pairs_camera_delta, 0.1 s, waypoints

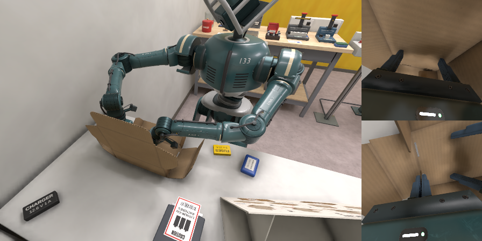R -253 91 769, -1 77 64, 92 26 -30, 3. L -160 129 777, -48 50 72, -39 61 -69, 90. Base. Camera 628, 0 -75 -66

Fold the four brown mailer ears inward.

R: position x=+2 y=+4 z=+4 rotation rx=+1.3 ry=+0.0 rz=-1.1 grip=+1 | L: position x=+2 y=+12 z=+7 rotation rx=-0.2 ry=-0.3 rz=-2.0 grip=+1 | base forward=+0 left=+0 turn_left=+0.0
